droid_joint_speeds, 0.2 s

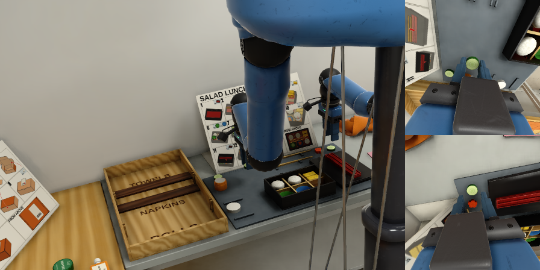R joints 2 22 73 0 -96 88, 569 -235 920, 0 0 -100, -100 0 0, 39. L joints -12 14 86 0 -100 -78, 517 123 930, 0 0 -100, -100 0 0, 30. Torso joints 809. Base. Camera -873 639 1762, 87 -23 -43, -31 -94 -12

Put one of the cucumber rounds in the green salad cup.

[0.00, 0.00, -0.01, 0.00, 0.01, 0.00, 0.58, -0.31, -0.61, 0.82, -0.01, -0.19, 0.33, 0.69, 0.000, 0.000, 0.000, 0.00]
